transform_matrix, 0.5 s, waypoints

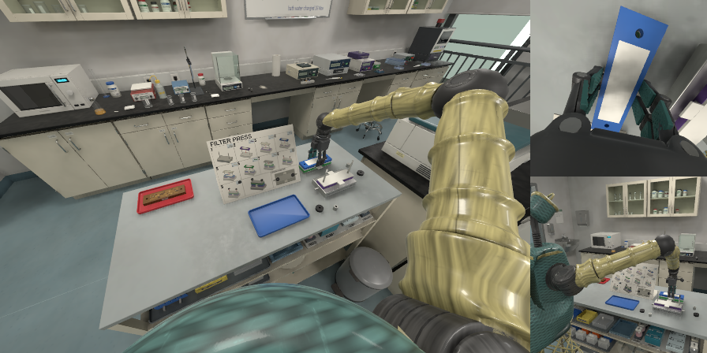R 830 -492 54, -1 0 -100, -98 -20 1, 60. Base. Head -14 44. Camera 130 -21 686, 70 -17 -70, -24 -97 0
matrix: 0.201 -0.980 -0.009 0.830 -0.980 -0.201 0.000 -0.492 -0.002 0.009 -1.000 0.054; gripper: 0.060
base: 0.000 0.000 0.000
head: -0.241 0.768

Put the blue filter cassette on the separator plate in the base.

matrix: 0.201 -0.980 -0.007 0.828 -0.980 -0.201 0.007 -0.492 -0.008 0.005 -1.000 0.071; gripper: 0.046
